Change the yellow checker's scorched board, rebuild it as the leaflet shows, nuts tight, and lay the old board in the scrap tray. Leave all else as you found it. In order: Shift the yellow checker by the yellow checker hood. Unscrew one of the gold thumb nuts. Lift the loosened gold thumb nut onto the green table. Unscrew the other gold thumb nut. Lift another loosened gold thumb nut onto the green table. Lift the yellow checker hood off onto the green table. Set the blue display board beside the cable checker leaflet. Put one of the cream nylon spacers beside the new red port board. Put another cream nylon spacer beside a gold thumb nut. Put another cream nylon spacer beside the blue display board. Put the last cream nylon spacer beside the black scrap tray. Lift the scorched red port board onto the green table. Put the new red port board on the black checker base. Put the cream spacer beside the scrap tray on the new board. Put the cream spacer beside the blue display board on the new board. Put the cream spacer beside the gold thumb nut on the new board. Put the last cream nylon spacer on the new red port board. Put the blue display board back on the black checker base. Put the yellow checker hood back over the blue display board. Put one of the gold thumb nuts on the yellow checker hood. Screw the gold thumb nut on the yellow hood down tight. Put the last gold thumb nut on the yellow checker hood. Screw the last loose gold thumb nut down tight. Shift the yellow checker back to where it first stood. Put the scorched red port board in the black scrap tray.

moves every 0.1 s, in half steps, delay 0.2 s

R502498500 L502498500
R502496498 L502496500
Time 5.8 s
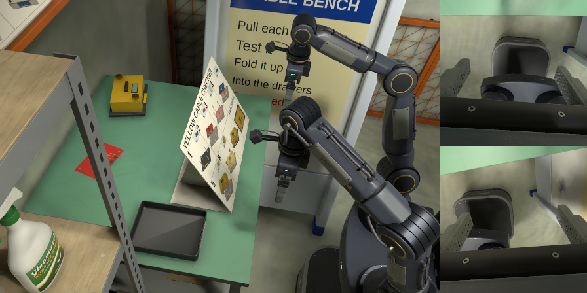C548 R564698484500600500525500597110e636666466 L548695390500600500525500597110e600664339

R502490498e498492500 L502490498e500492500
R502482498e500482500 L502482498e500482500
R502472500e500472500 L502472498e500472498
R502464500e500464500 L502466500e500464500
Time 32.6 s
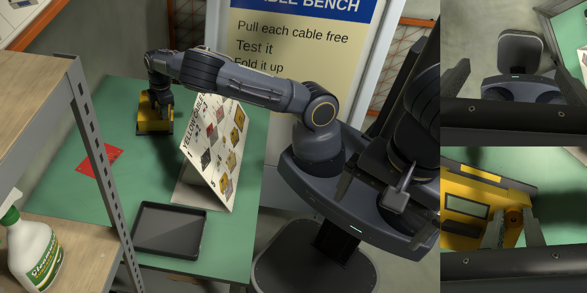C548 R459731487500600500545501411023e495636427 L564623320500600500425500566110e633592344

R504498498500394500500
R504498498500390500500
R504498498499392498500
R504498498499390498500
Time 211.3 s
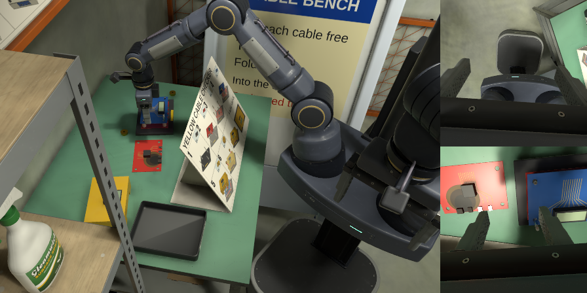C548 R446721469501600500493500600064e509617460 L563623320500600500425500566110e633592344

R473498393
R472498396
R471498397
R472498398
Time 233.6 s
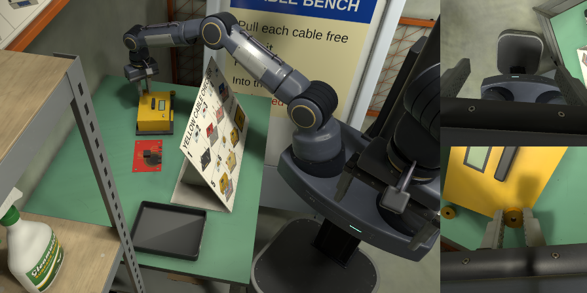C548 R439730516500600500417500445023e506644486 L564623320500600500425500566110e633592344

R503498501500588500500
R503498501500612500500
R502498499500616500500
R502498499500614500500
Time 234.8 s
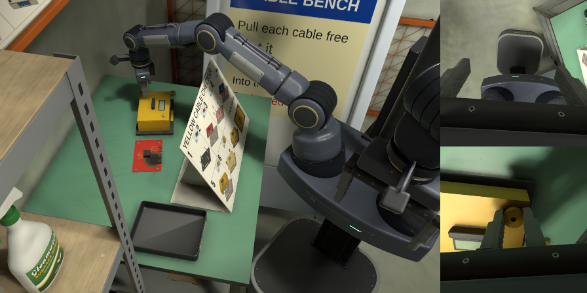C548 R439730516500600500494500600023e502643479 L564623320500600500425500566110e633592344

R503498501501614502500
R503498501502616499500
R503498501500618500500
R503498501500616500500
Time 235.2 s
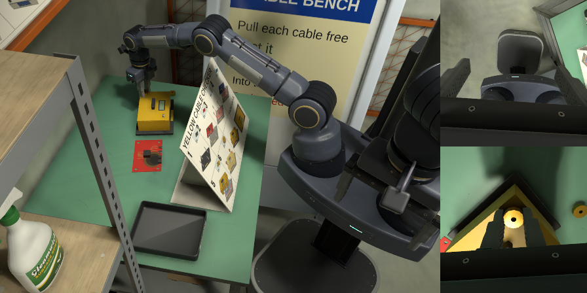C548 R439730516500600500570500572023e500643476 L564623320500600500425500566110e633592344

R503498501502616499500
R503498501502614499500
R503498501502614499500
R503498501500616500500
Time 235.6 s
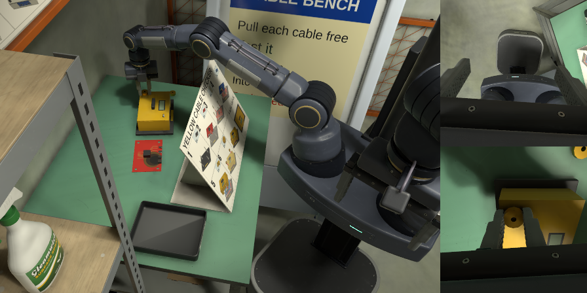C548 R439730516500600500600500496023e499644474 L564623320500600500425500566110e633592344

R503498501500616500500
R503498501502616499500
R503498501502618499500
R503498501502614499500
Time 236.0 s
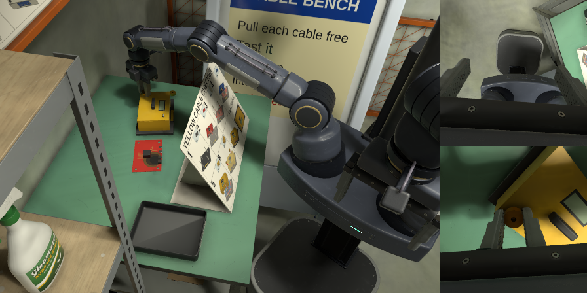C548 R439730516500600500564500423023e497645471 L564623320500600500425500566110e633592344

R503498501500608500500
R503498501501568502500
hold
R503498501500504500500
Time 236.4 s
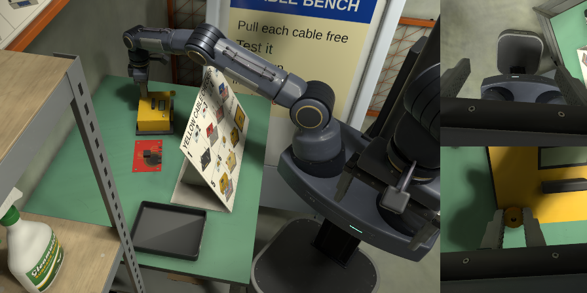C548 R439730516500600500488500401023e496645469 L564623320500600500425500566110e633592344

hold
hold
R503498501502500499510
R503498501500500500509
R503498501500500500500
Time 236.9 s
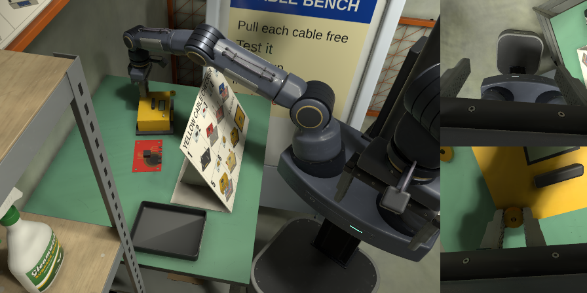C548 R439730516500600500486500401023e496646469 L564623320500600500425500566110e633592344

hold
hold
R504498498
R504498498500492500500
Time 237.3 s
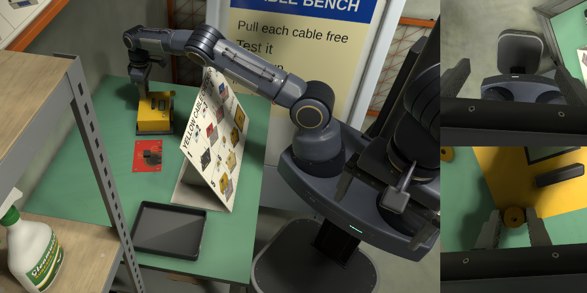C548 R439730516500600500486500401032e496646469 L563623320500600500425500566110e633592344

R502498499500454500500
R503498501500412500500
R503496501500390500500
R504496500500384500500
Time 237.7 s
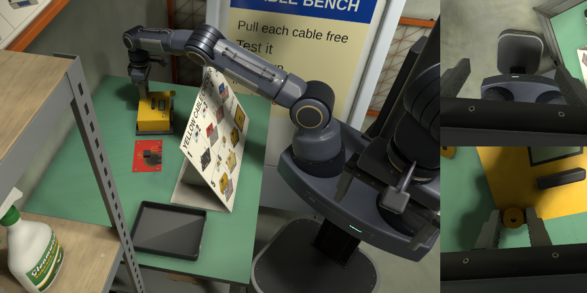C548 R439730516501600500518500402032e496645470 L563623320500600500425500566110e633592344

R502498499498384501500
R502498499498382501500
R503498501500386500500
R504498500500384500500
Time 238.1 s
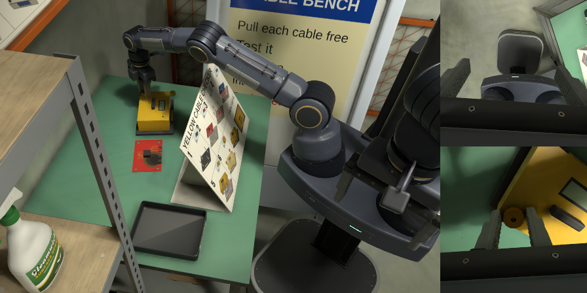C548 R439730516500600500585500447032e498644472 L564623320500600500425500566110e633592344

R502498499500386500500
R503496501500386500500e509498520
R503496501500384500500
R503498501500384500500
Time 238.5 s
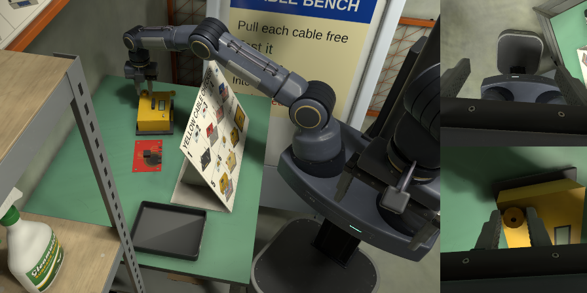C548 R439730516500600500599500517032e500643475 L564623320500600500425500566110e633592344

R504500498500386500500
R504498498500384500500
R503496501499386498500
R503498501499384498500
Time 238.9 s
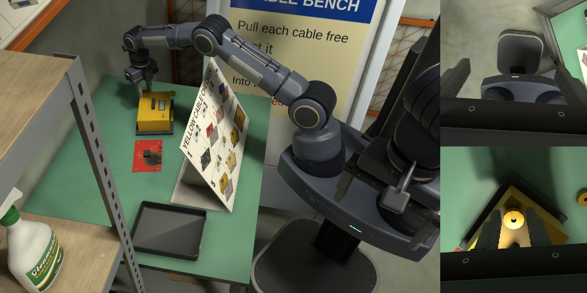C548 R439730516500600501544500590032e502642478 L564623320500600500425500566110e633592344

R502498499500384500500
R504498500500386500500
R503496501500384500500
R503498501500384500500
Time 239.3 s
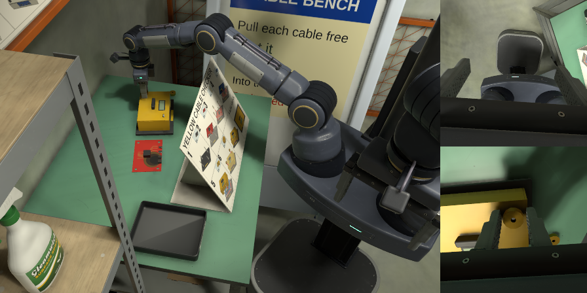C548 R439730516500600500463500593032e503643481 L564623320500600500425500566110e633592344

R502498499498386501500
R504498498498382501500
R503498501500384500500
R503498501500384500500
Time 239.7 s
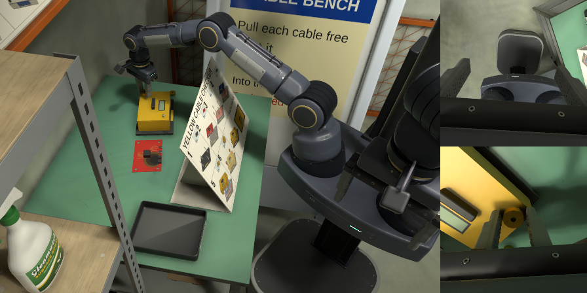C548 R439730516500600499406500535032e505643483 L564623320500600500425500566110e633592344

R502498499500384500500
R504498500500390500500
R504498500500430500500
hold
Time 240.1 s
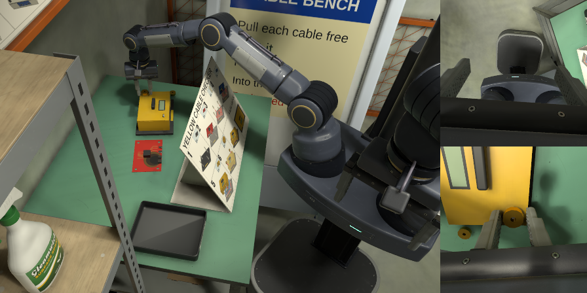C548 R439730516500600500411500455032e506644486 L564623320500600500425500566110e633592344

hold
R502498499500500500468
hold
hold
hold
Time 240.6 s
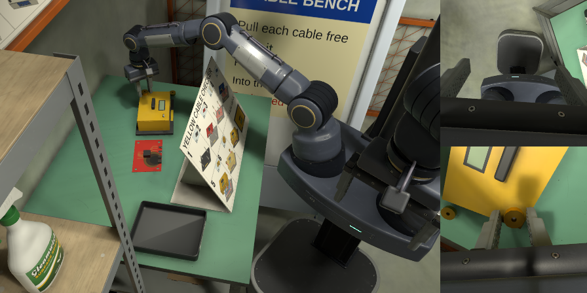C548 R439730516501600500417500445032e506644486 L564623320500600500425500566110e633592344

hold
hold
R503498501501508502500
R503498501501546502500
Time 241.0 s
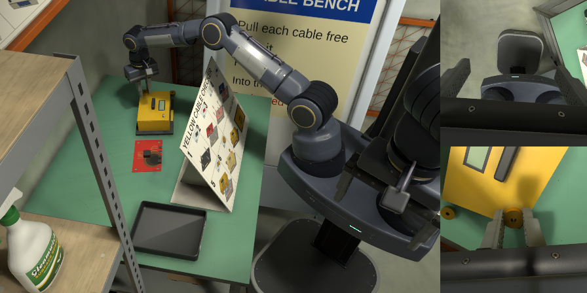C548 R439730516501600500417501445023e506644486 L564623320500600500425500566110e633592344

R503498501500588500500
R503498501500612500500
R502498499501614502500
R502498499501616502500
